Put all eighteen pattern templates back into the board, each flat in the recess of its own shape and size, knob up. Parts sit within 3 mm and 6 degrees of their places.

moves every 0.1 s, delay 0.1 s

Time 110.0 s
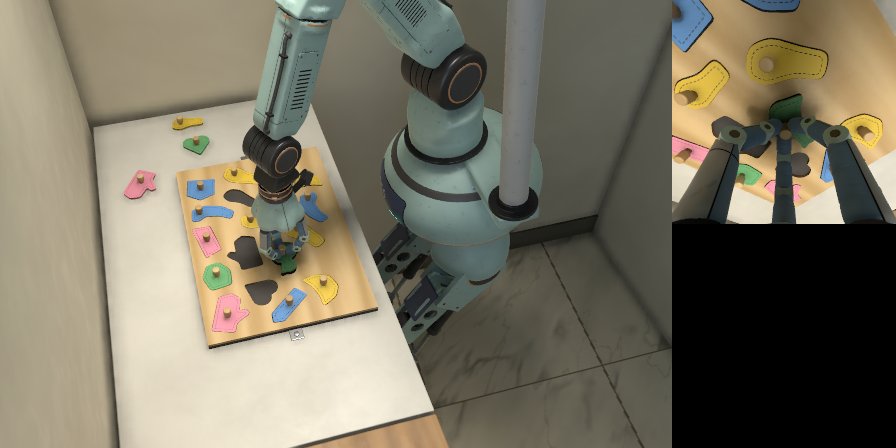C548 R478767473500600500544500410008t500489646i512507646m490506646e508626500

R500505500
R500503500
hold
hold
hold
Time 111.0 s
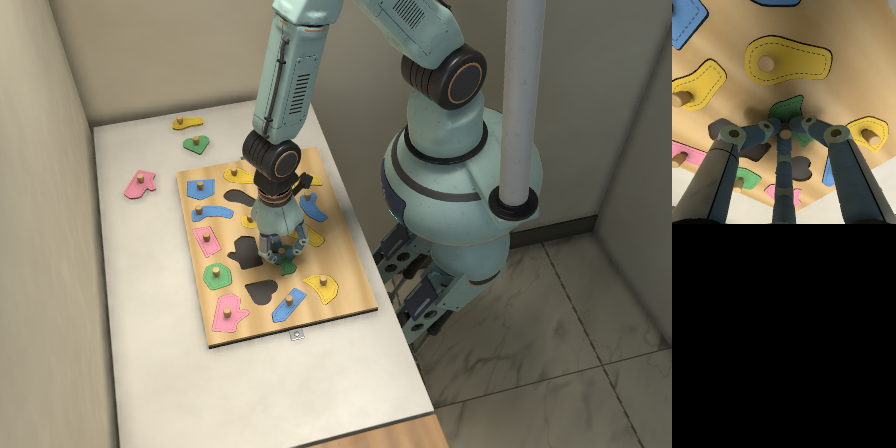C548 R477769473500600500544500410012t500487647i514508647m488507647e506628499

R500489500t500490500i508504500m492505500
R498483502t500494500i504502500m494503500
R492479506
R477483515500499500500
R463492525
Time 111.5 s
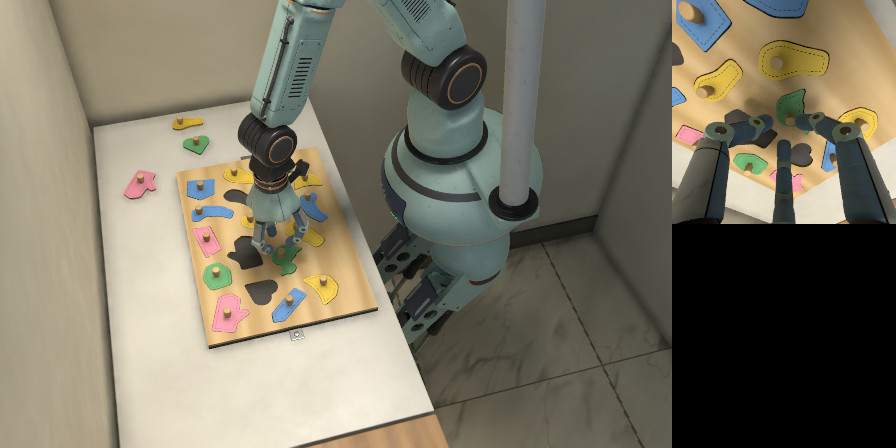C548 R475761475500600500544500410030t500477646i520512646m480511646e510624503

R452498532500499500500
R446500536500499500500
R445500537500499500500
R444500538501499500500
R445500538501498501500
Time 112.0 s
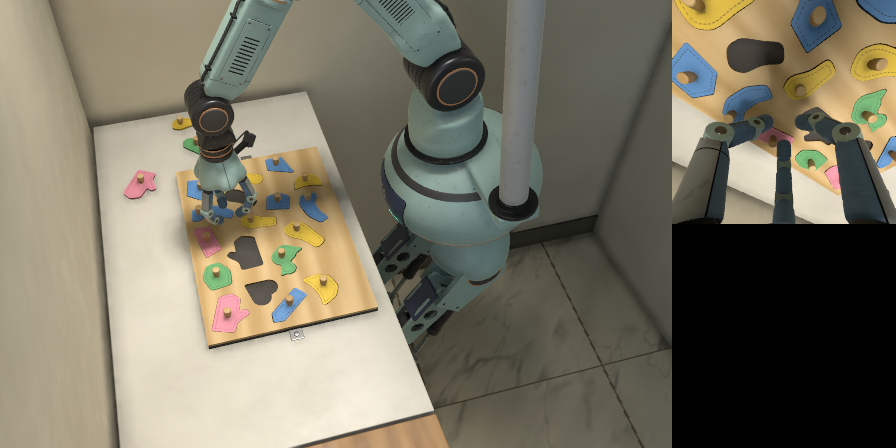C548 R451759491501600499546499411030t500477646i520512646m480511646e501628510

R445501537
R445501537500499501500
R444501538500499501500
R445502538500498501500
R447504536
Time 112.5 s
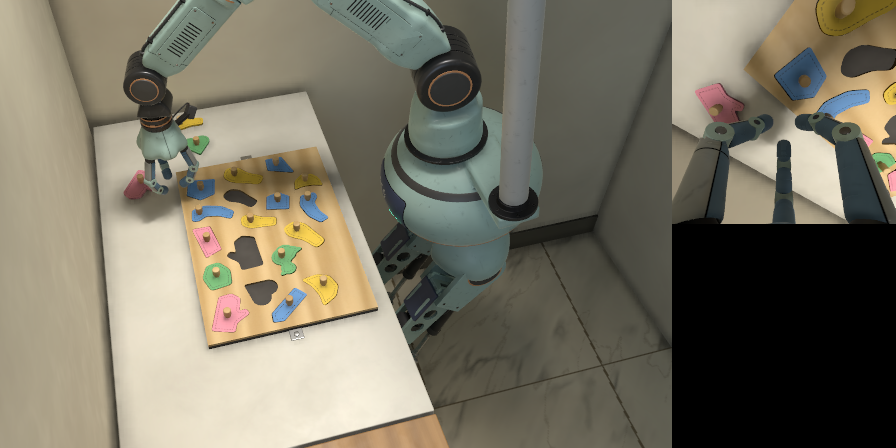C548 R418760514500600499548499412030t500477646i520512646m480511646e486639519

R455509530
R466512523501499501500
R482511512
R493508504
hold
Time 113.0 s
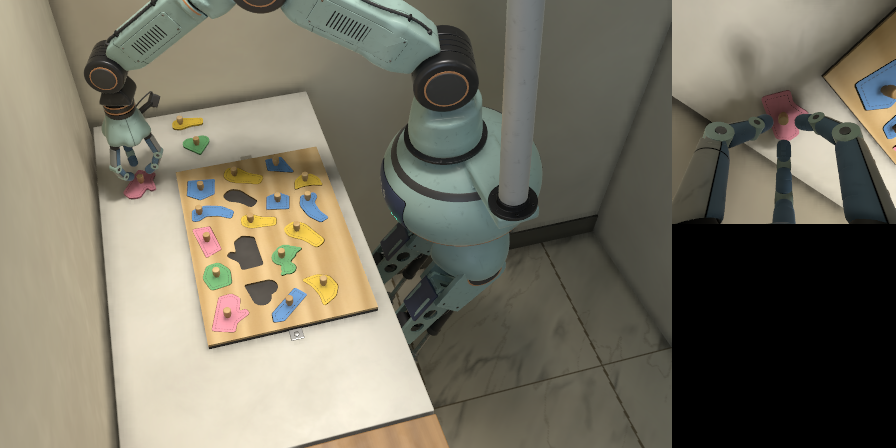C548 R400764526500600500550500413030t500477646i520512646m480511646e474654526

R500501500
hold
hold
R500506500t500505500i497498500m504498500
R501512501
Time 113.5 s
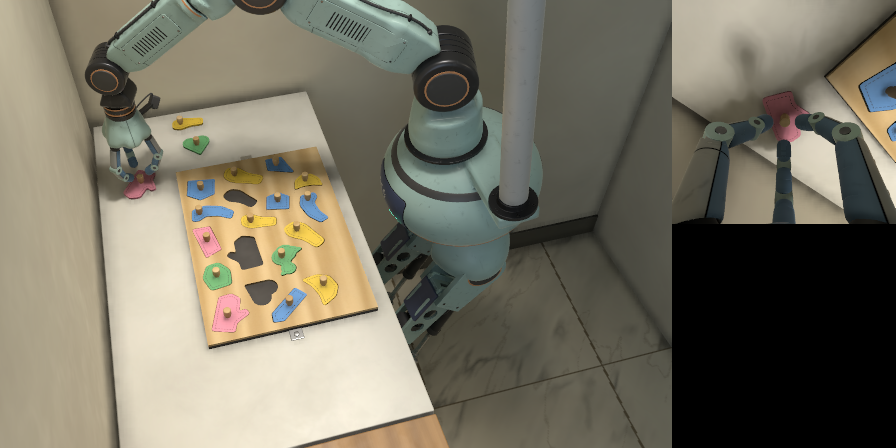C548 R400765527500600500550500413030t500477646i520512646m480511646e473655526

R501513501t500505500i497498500
R501511500t500505500i496498500m504498500
R500507500t500505500m504498500
Rt500505500i496498500m504498500
Rt500505500i496498500m504498500
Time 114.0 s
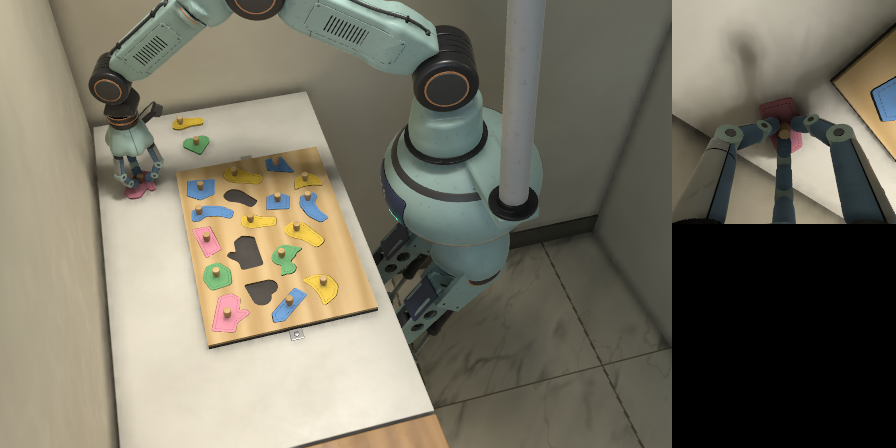C548 R401771527500600500550500413015t500486646i515509646m486508646e472657526

Rt500505500i496498500m504498500
R500499500t500501500i500499500m500499500
R500496500t500504498i495497497m505496497
R500488500t500508495i490494493m511494493
R501481499500501500500t500510494i486492492m514492492
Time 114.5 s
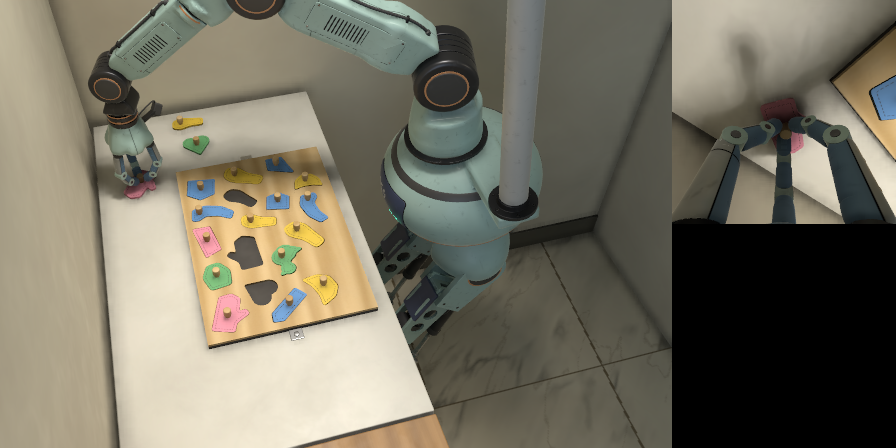C548 R401769527500600500550500413010t500489647i513507646m488507646e472657526

R506476495500507500500i488493493m513493492
R513475489500515499500
R523481481500527499500
R531490473500537500500
R536496470500543500500
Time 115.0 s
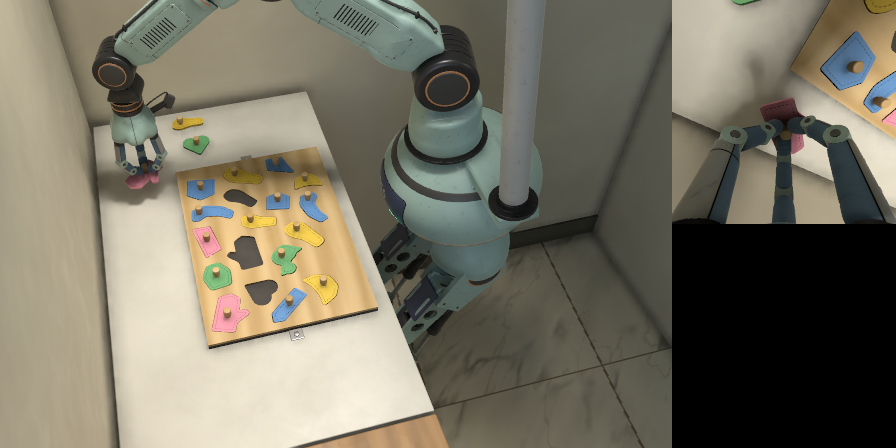C548 R408758521500600500521500402008t500490646i512507646m489506646e478647524

R537499469500544499500
R537500469500545499500
R537500469500546499500
R537500469500545499500
R536500469500545500500
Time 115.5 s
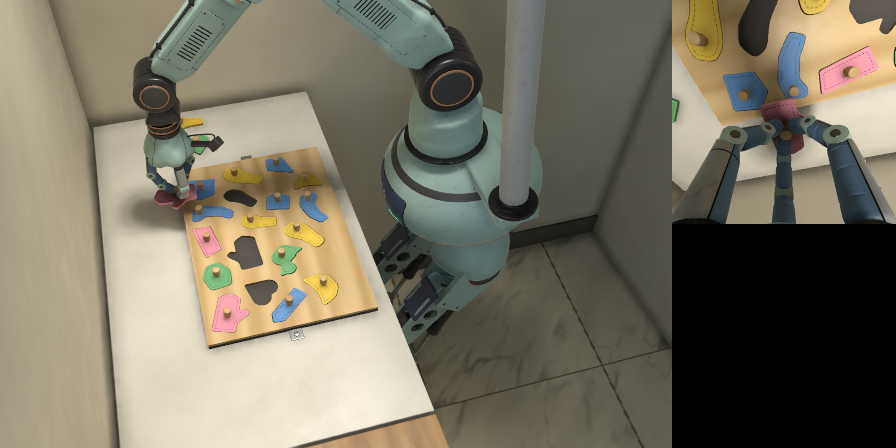C548 R426758505500600500450500414008t500490646i512507646m489506646e489636516

R537500468500546500500
R537499469500545499500
R537499469500545499500
R537500469500546500500
R536503469500545500500
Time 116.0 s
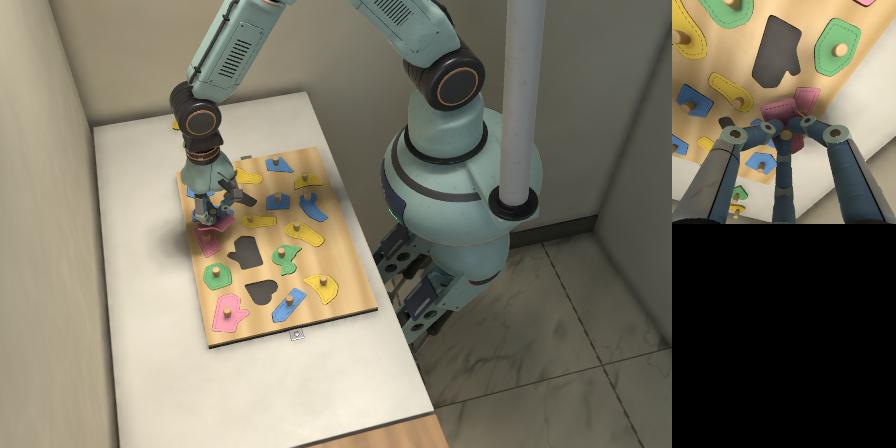C548 R446758489500600501402500479008t500490646i512507645m489506646e499629509

R533507471500542500500
R525513479499531499500
R516517487499520499500
R507516494500510500500
R502512498
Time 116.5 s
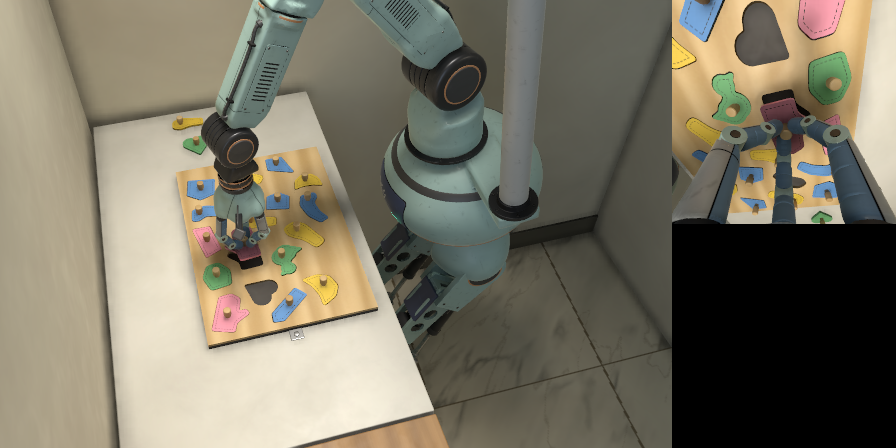C548 R461764475500600500410500543008t500490646i512507645m489506646e503629502

hold
R500502500499500500500
hold
Ri487494493m513494493
hold
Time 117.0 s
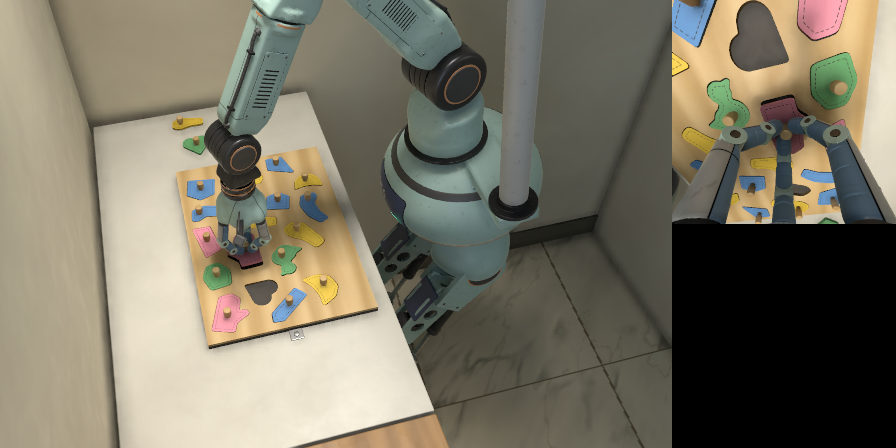C548 R461766475500600500410500544008t500490646i512507645m489506646e501630501

R500502500500501500500
R500504500
R500505499
R500506499
R500506500
hold
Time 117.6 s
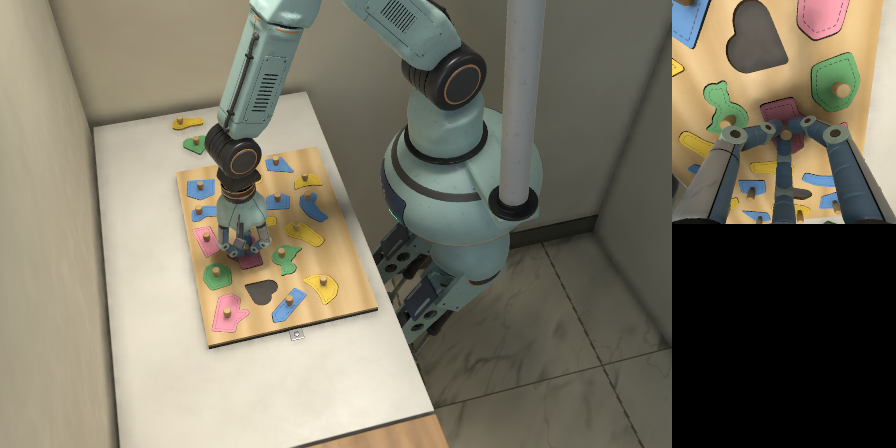C548 R461768475500600500411500545008t500490646i512507646m489506646e500631500

R500501500
hold
R500501500
hold
Rt500507497i490496496m510495495
Rt500502499i497498499m503498499
R500500500t500499500i501500500m499501500
Rt500497500i503502500m497502500
R500499500t500495500i504503500m496503500
R500494500t500488500i509505500m492505500
R500488501t500490500i506503500m494503500
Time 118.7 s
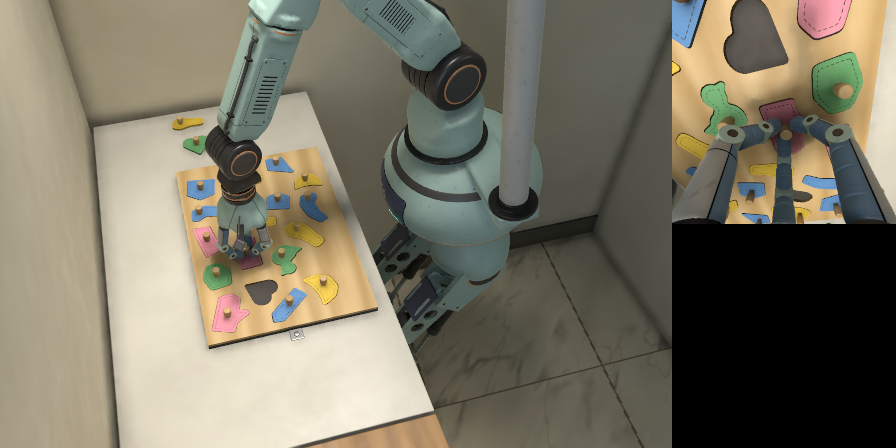C548 R461769475500600500411500545015t500487646i515509646m486508646e500632500

R499482504500499500500i503501500
R496479509500497500500i500500501
R488484524500491500500
R480491541500485499500
R474497554500481499500
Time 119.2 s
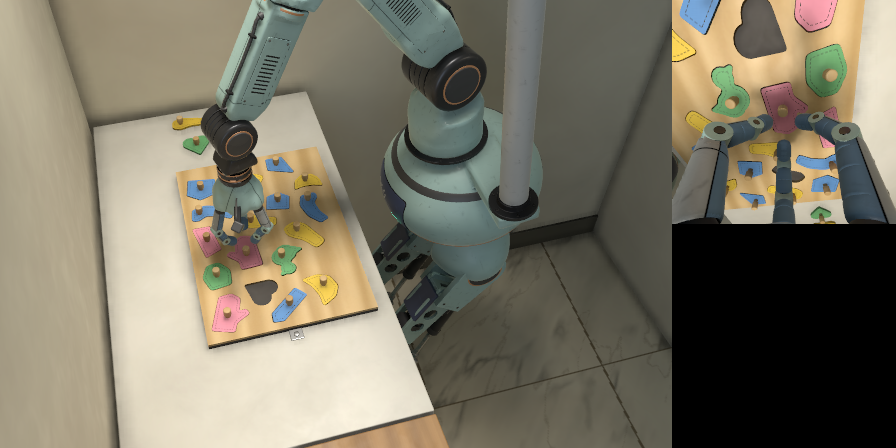C548 R460761478499600500409500542030t500477646i520511647m481511646e504627505

R472499559500479500500
R472500560500478501500t500500501
R471500562501477501500
R471501561501477500500
R471501561501477500500
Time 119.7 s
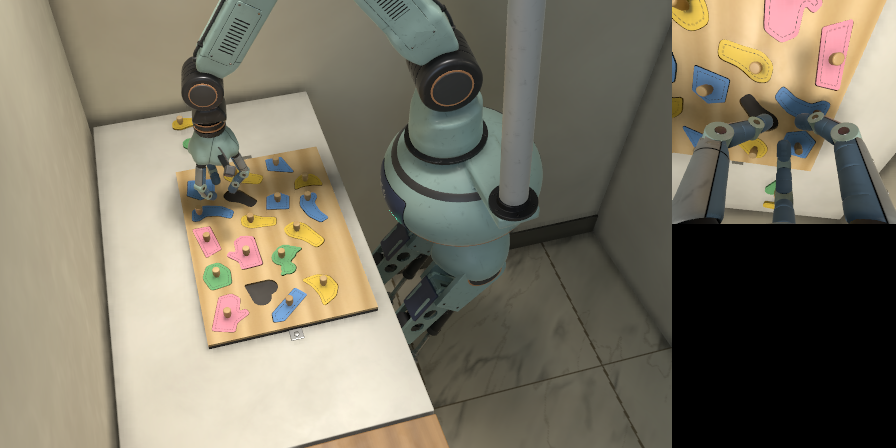C548 R446759508500600499400500506030t500477647i520511647m480511646e498628519

R470500561501478501500
R471500561501478501500
R471501561500478500500
R470501561500478500500
R470502562501477501500
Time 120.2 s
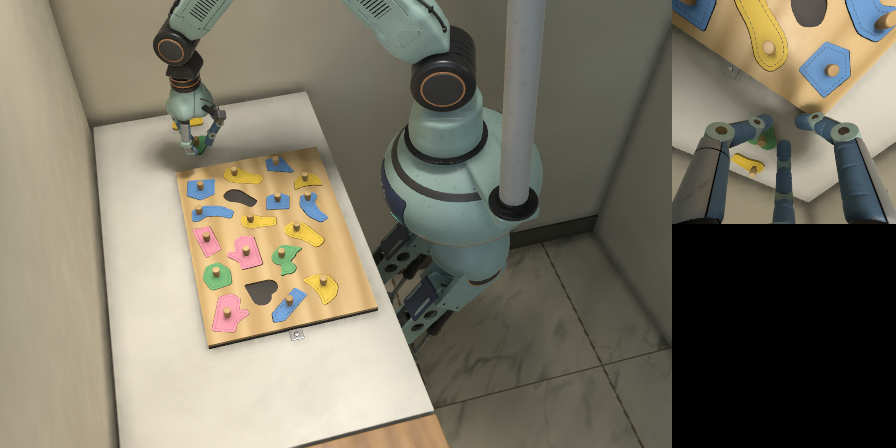C548 R429759544500600499408500461030t500477647i520511647m480511646e489635533

R472505559501478501500
R477509549501482500500
R482512536501486500500
R490511520501492501500
R496509507
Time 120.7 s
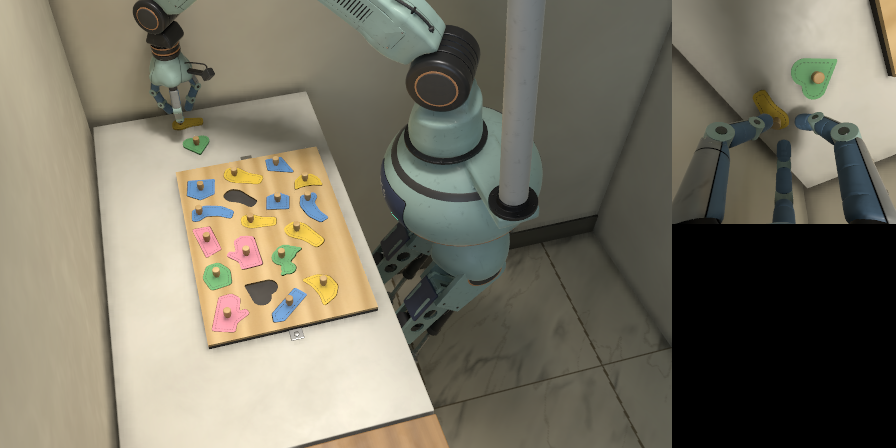C548 R415763573501600499427500431030t500477647i520511647m480511646e480648548

hold
hold
R500500500
hold
R500501500t500506500i495497500m503498501
R500506500
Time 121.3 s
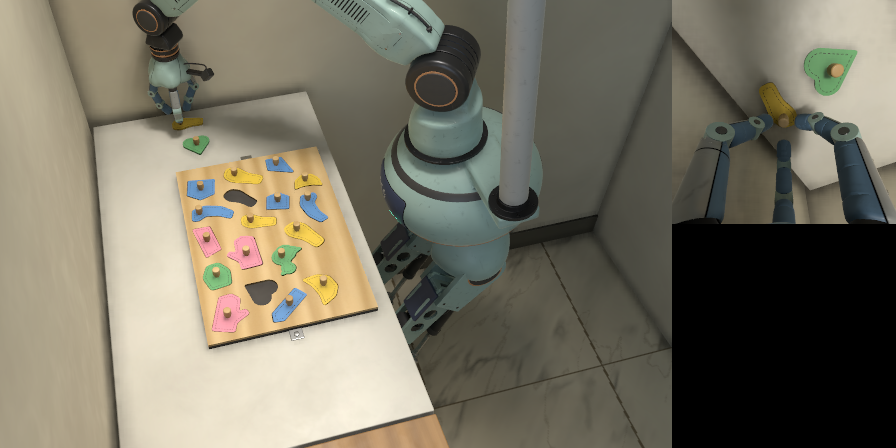C548 R414765575500600500429500430030t500477647i520511647m480511646e479650549

R501511501t500506499i495497499m504498500
R501512501t500506500i495497500m505497500
R500511501t500505500i495497500m505497500
R500507500t500505500i495498500m505497500
Rt500506500i495497500m505497500
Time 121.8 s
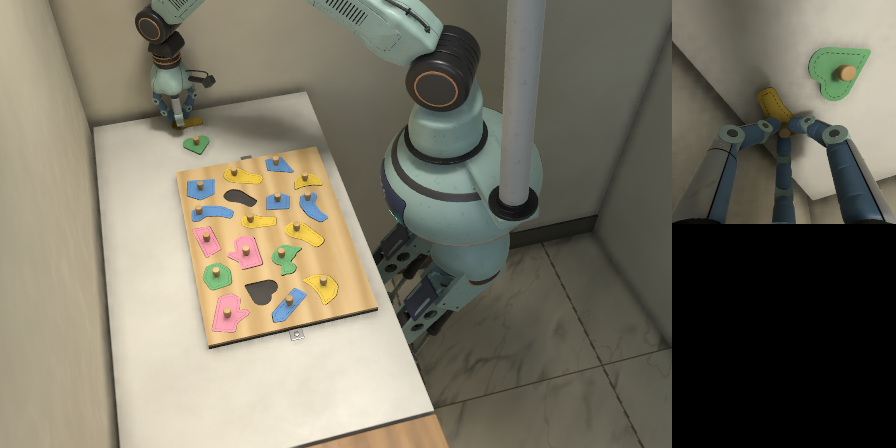C548 R415770575500600500429500430014t500486647i513507647m486508647e478653550

Rt500501499i498499499m502499499
Rt500505497i493496496m508496496
R500500500t500509494i488493492m513493492
R500497500t500511494i486492491m515492491
R500488500
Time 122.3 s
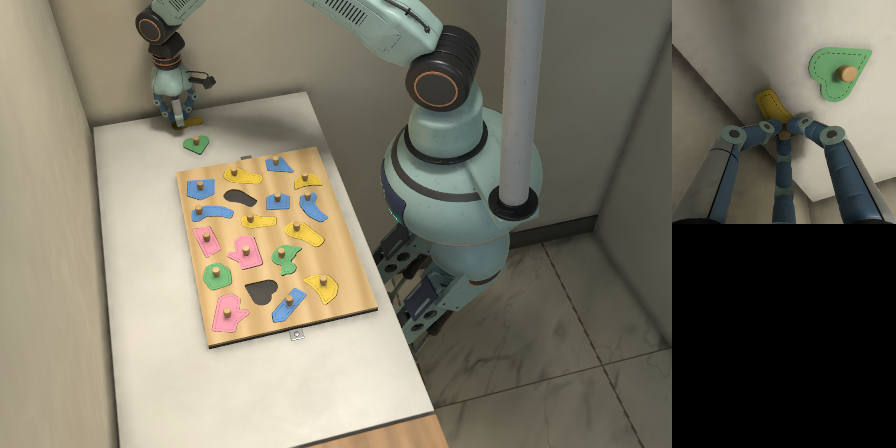C548 R415771575500600500429500430009t500489646i511506647m488507647e477653550

R501480498
R506476490500503500500
R512475480500507500500
R522481464500512499500
R531490450500517499500
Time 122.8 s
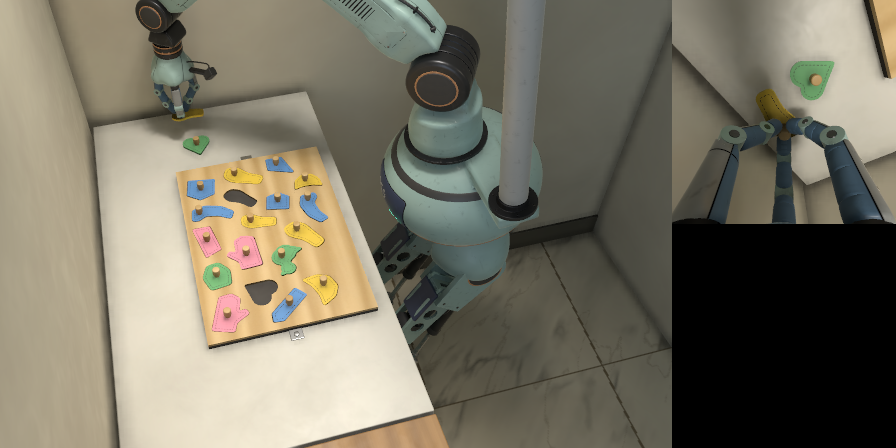C548 R417761571499600500425500433008t500489646i510506646m488507647e482645546

R535496443500520500500
R537498440500521500500
R538500439499521499500
R536501441499520499500
R535503442500520499500
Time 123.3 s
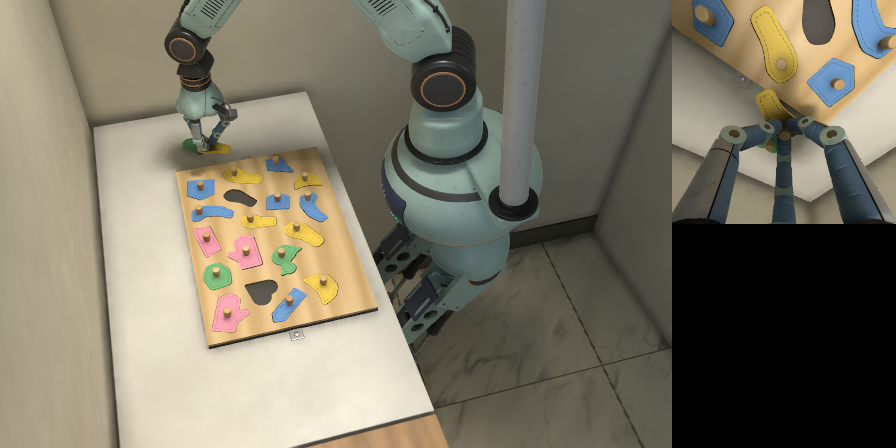C548 R438758537500600500406500467008t500489646i510506646m488507647e494631531

R534506445500519500500
R525512458499515500500
R516516473499510499500
R507516488499505499500
R502513496
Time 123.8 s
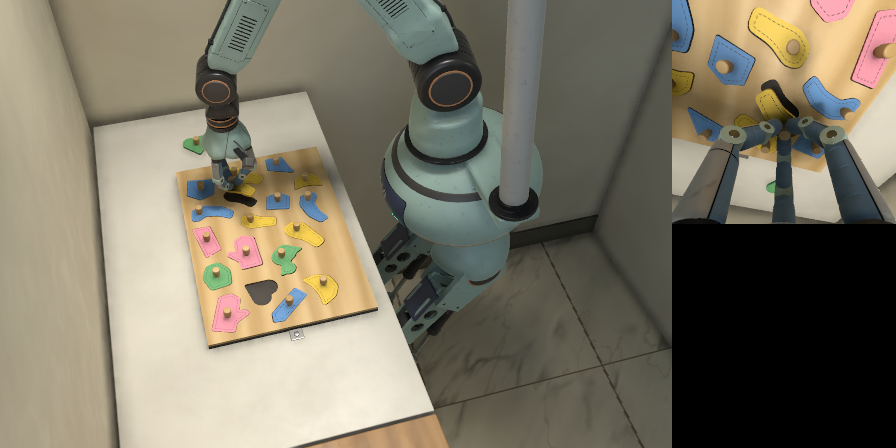C548 R451763515500600501400500494008t500489646i510505646m488507647e499627520

R500507500
hold
R500500500
hold
Ri486494492m514491491
R499502500
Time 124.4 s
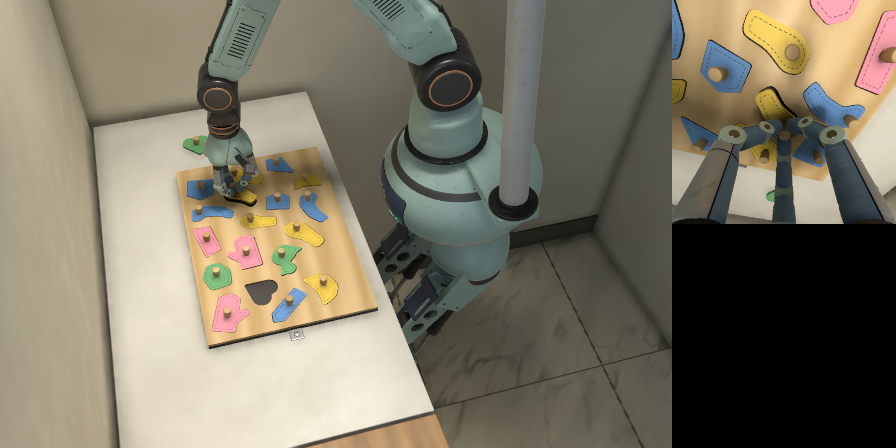C548 R451766515500600500400500494008t500489646i510506646m488507647e497629519

R499504500
R499506499500501500500
R500506499
R500505500
R500503500
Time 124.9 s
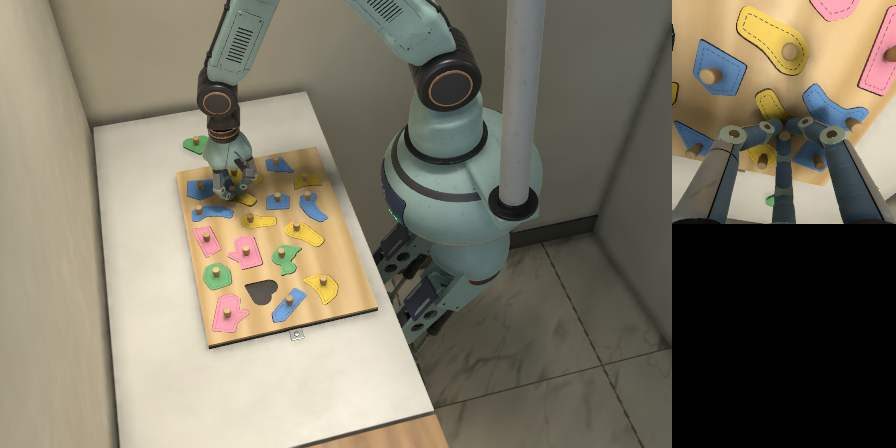C548 R451768515500600500400500495008t500489646i510506646m488506647e495630519

R500502500
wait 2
Rt500507497i490495495m511494494
R500500500t500502499i496498498m504498498
R500499500t500499500i501501500m499500500
R500499500t500497500i503502500m497501500
R500494500t500495500i504502500m496502500
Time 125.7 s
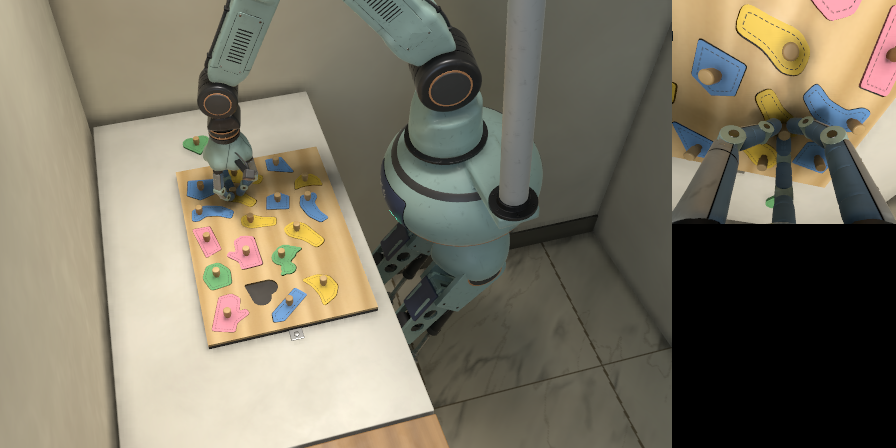C548 R451769515500600500400500495011t500488647i511506647m487507647e495631519

R500488501t500489500i509505500m492505500
R498482503500499500500t500492500i507504500m494504500
R495479508500497500500
R487484522500493500500m499501500
R478492537500488500500
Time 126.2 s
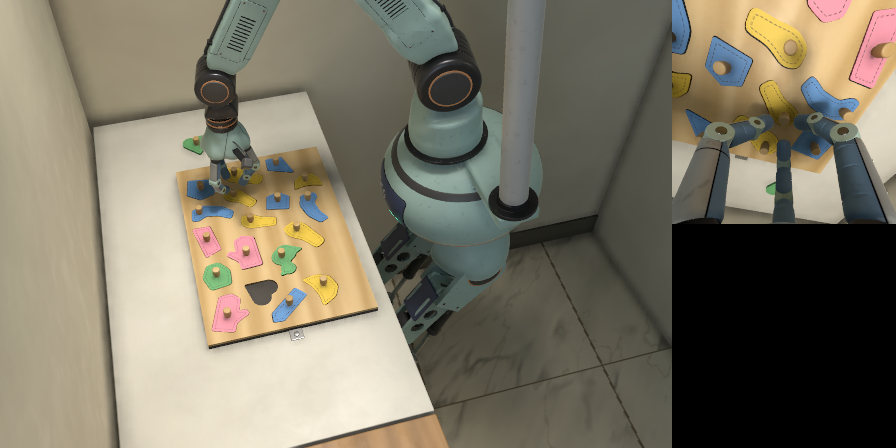C548 R450762516500600500400500493029t500477646i519511647m480511647e499627520

R471497548500485500500
R468500553500483500500
R467502555500482500500
R468505554500483500500
R473509546501485501500
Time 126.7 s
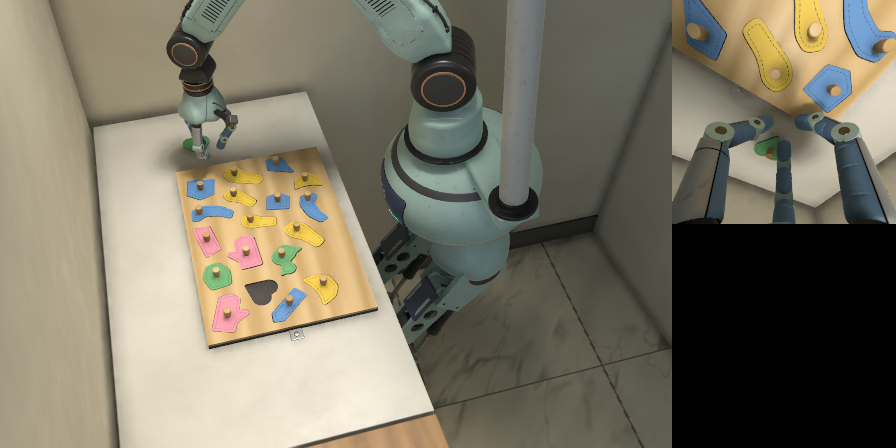C548 R435760541500600499406500466030t500477646i520511647m480512647e492632532

R480512534501489501500
R488511519501494501500
R496509506
R499505501501499500500
hold
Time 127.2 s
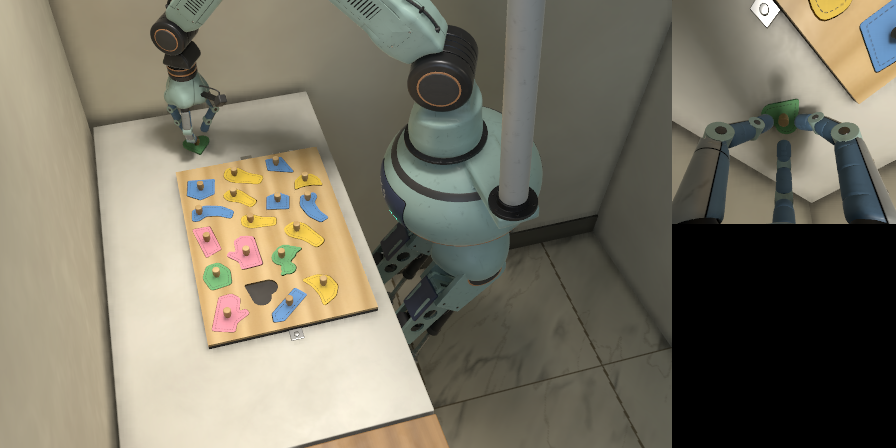C548 R426765557500600500413500451030t500477646i520511647m480512647e485640540

R500500500500500500500
hold
hold
R501506500t500505500i496498500m505497500
R501511500
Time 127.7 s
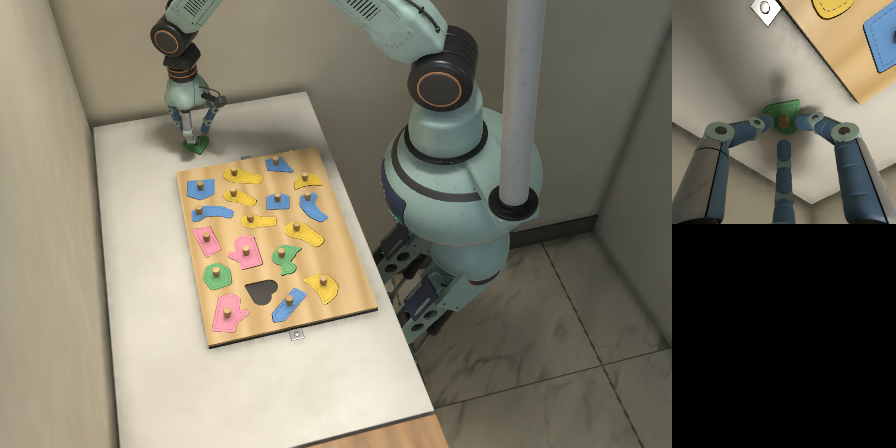C548 R426765557500600500413500450030t500477646i520511647m480512647e485641540

R500513500t500505500i496498500m505497500
R500511500t500505500i496498500m505497500
R500506500t500505500i496498500m505497500
R500503500t500505500i496497500m505497500
Rt500505500i495497500m505497500
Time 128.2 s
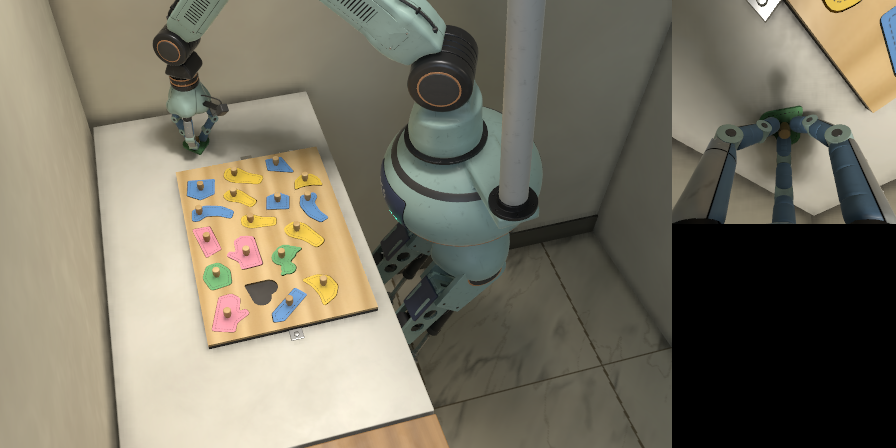C548 R426771557500600500413500450013t500486647i514508647m488507647e482643540

R500500500t500501500i498499500m501499499
R500498500t500503498i495497497m506497496
R500496500t500508495i490494493m511494493
R500489500t500511494i486492491m515492491
R501481499500501500500
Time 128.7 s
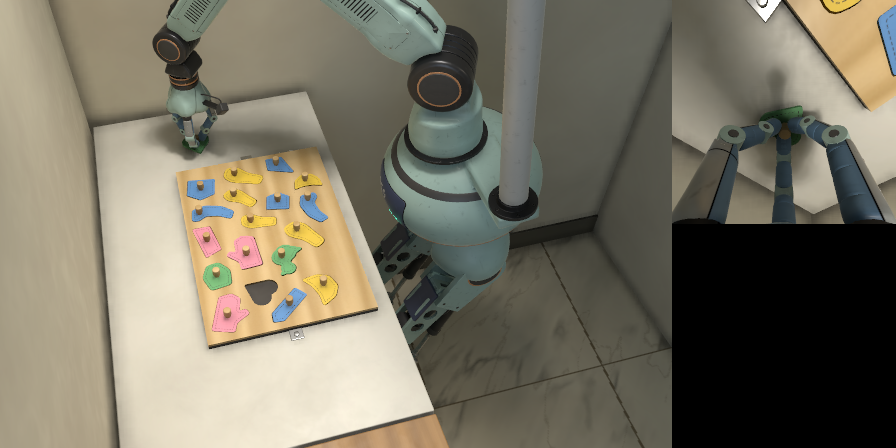C548 R426769557500600500413500450009t500488646i512506646m490506646e483643540

R504476490500506500500
R509475479500514500500m513493492
R516482461500525500500
R521490447500533500500
R525495439500539500500
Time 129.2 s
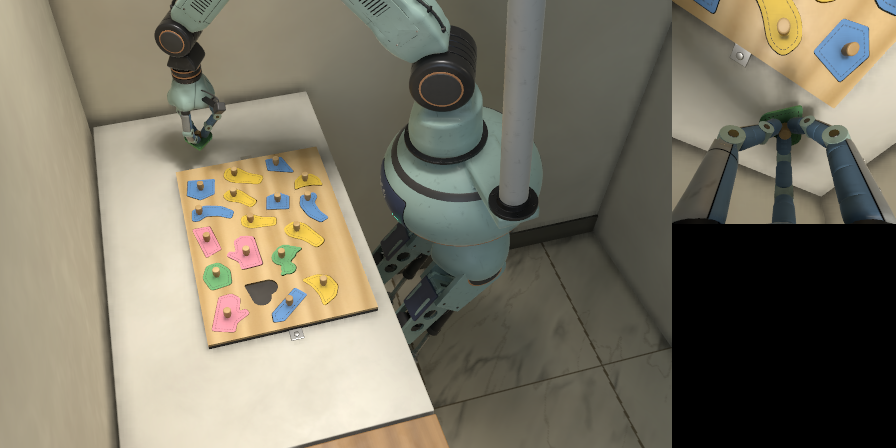C548 R431759545500600500403500475008t500488646i512506646m490506646e490634534

R527499437500541499500
R526500437500541499500
R525500438500541500500
R526500436499542500500
R526500437499541500500
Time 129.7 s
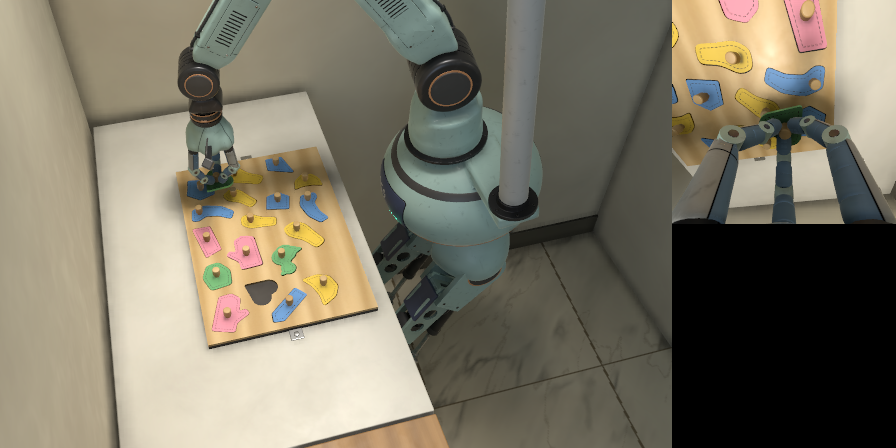C548 R445758511500600501413499549008t500488646i512506646m490506646e499628520

R526500437499541500500
R526501437499541500500
R526501436500542500500
R525501438500541499500
R525503438499540500500
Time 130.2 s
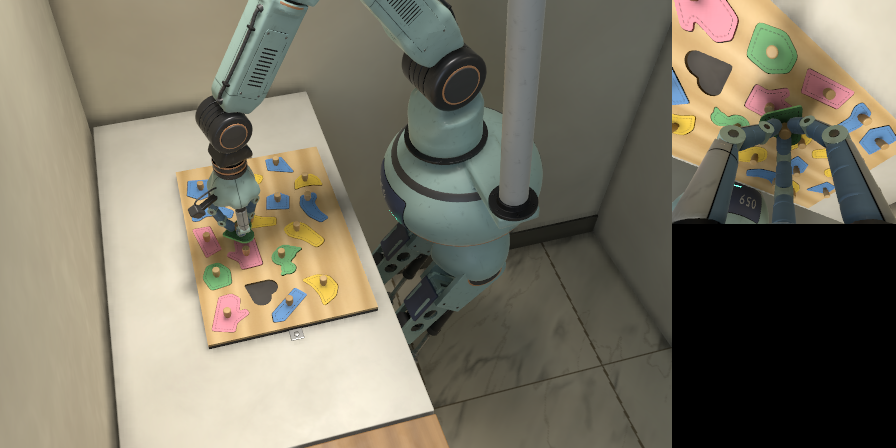C548 R459758477499600501470499595008t500488646i512506646m490506646e505626506

R524506442499538500500
R517512457499529500500
R510517473499518500500
R505516487499509500500
R502512496
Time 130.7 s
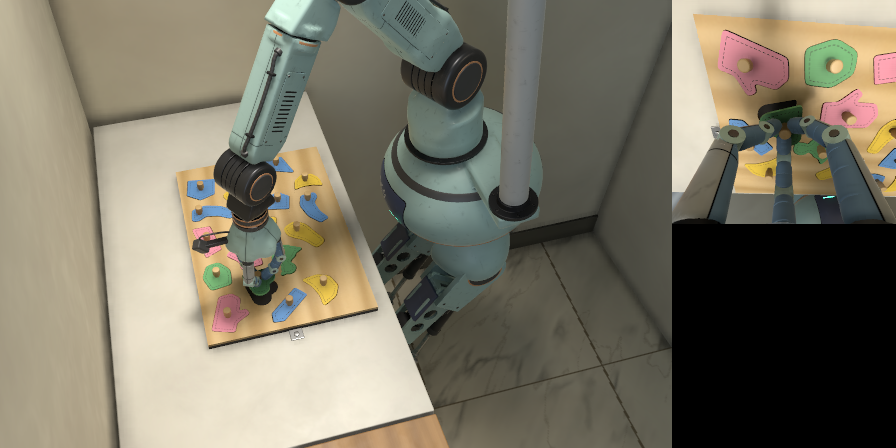C548 R469764453500600501521500598008t500488646i512506646m490506646e506631492

R500506500
Ri486494492m512492493
hold
hold
R500502499500503500500
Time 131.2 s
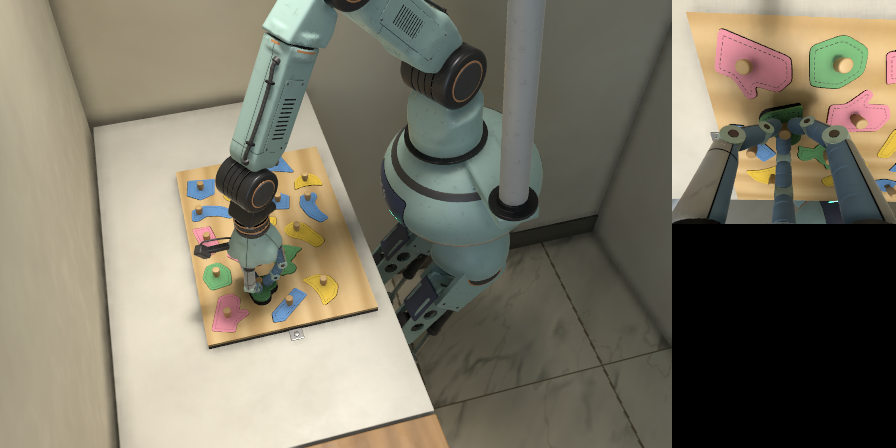C548 R469766453500600500522500597008t500488646i511507646m490505646e504633491

R500504499500505500500
R500506499
R500507500500501500500
R500505500
R500503500
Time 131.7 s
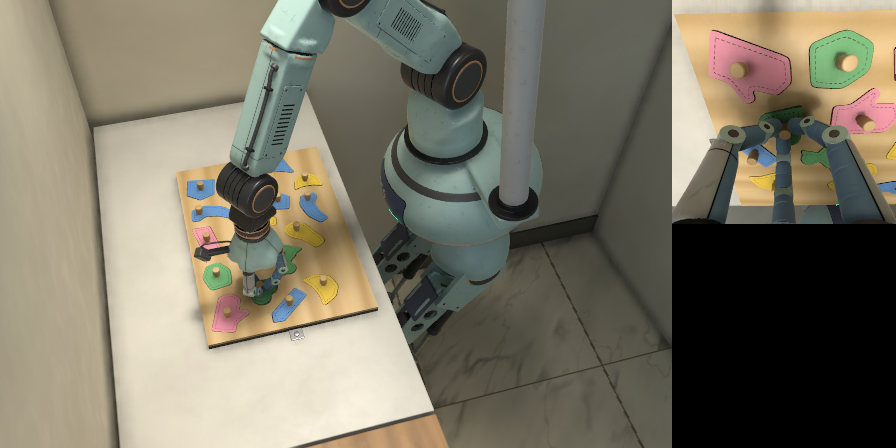C548 R469769453500600500527500596008t500488646i511507646m490505646e503634489

hold
R500501500
hold
Ri487493493m513493493
Rt500507497i490494495m510495495
R500500500t500502499i497498499m503498499
R500499500t500499500i501501500m499500500
Rt500497500i502502500m497501500
R500499500t500495499i504503499m496502499
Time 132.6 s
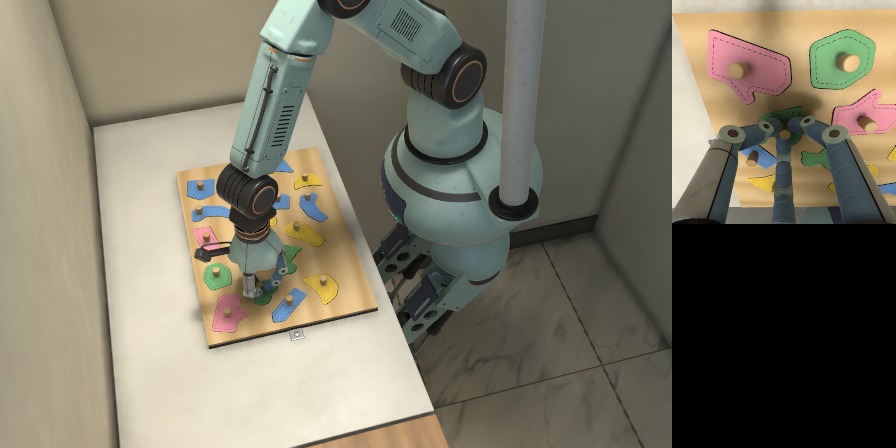C548 R469769453500600500527500596011t500487646i513507647m489506647e503634489

R500494500t500483500i515509499m484510499
R500488501t500482500i515508500m484510500
R501479503t500487501i511506501
R503470508
R510461522m499501500
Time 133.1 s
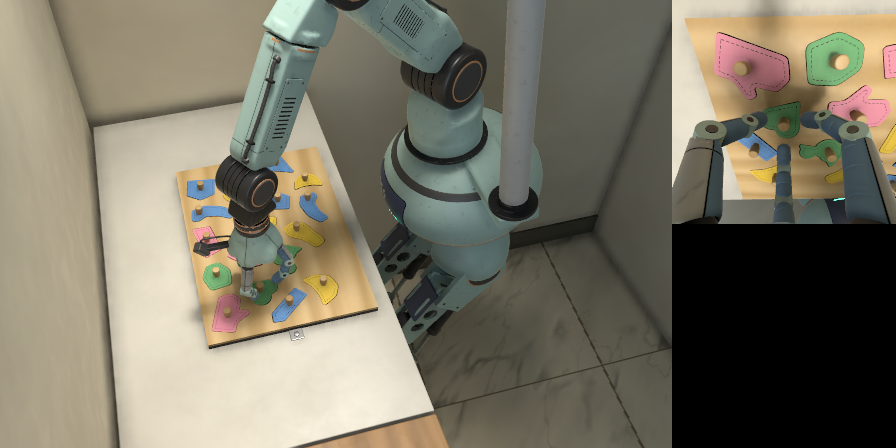C548 R469764453500600500527500596046t500469646i527516646m473515646e505631492

R516456536
R520455544
R521458545
R515467532
R509475518
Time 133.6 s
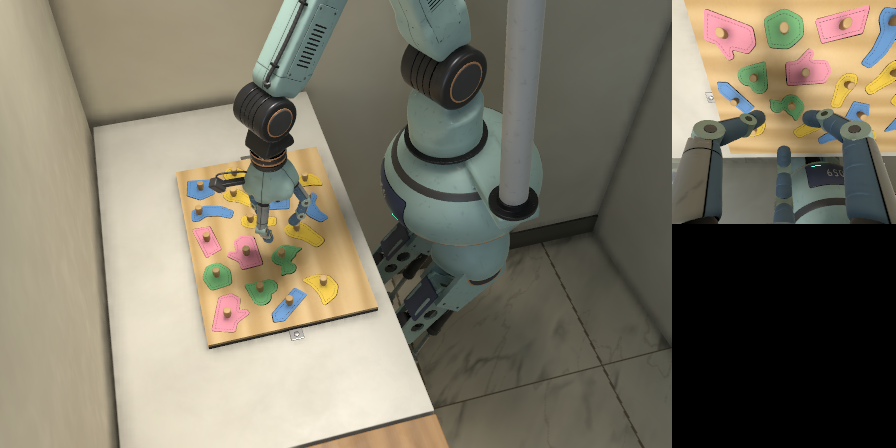C548 R476744469499600499527501596050t500467647i528516647m471516646e524616511

R503486507501500499500
R500495502
hold
hold
hold
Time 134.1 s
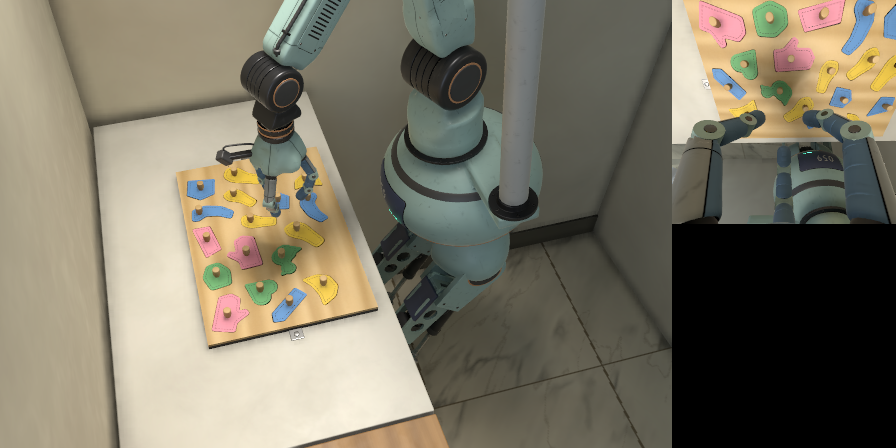C548 R480734476500600500527500596050t500467647i528516647m472516646e530613517

hold
hold
hold
hold
hold
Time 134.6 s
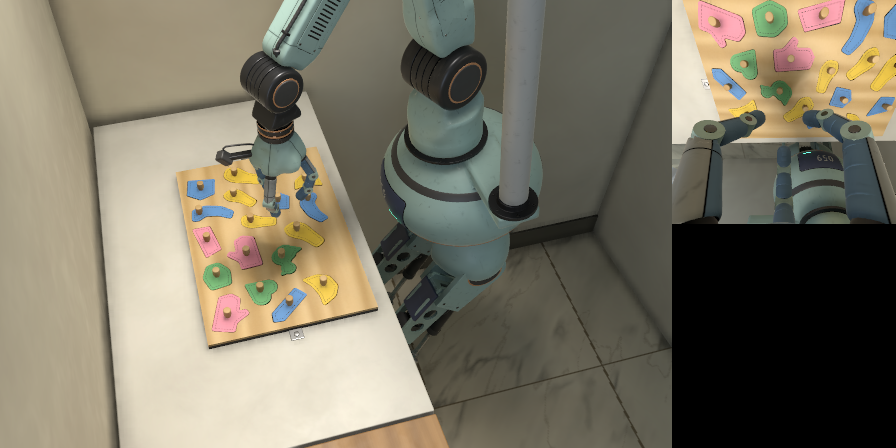C548 R480735476500600500527500596050t500467647i528516647m472516646e530613517

hold
hold
hold
hold
hold
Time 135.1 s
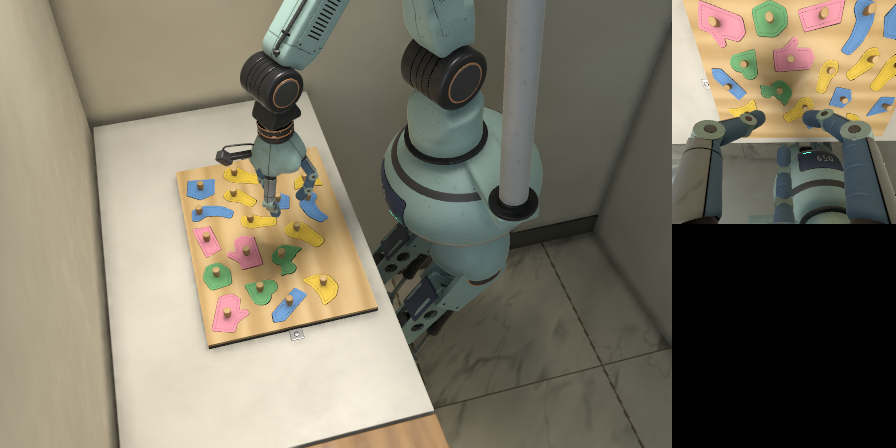C548 R480735476500600500527500596050t500467647i528516647m472516646e530613516

done
